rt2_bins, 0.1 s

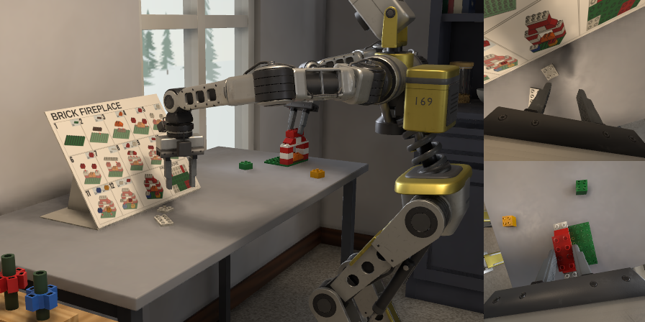R 411 -190 113, 6 38 -92, 99 -16 0, 30. L 440 450 73, 0 0 -100, -63 -78 0, 50. Base. Camera -439 1730 479, 47 -86 -22, -88 -48 0

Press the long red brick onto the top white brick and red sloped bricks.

0 128 127 131 128 128 128 207 128 128 128 128 128 128 140 128 128 128
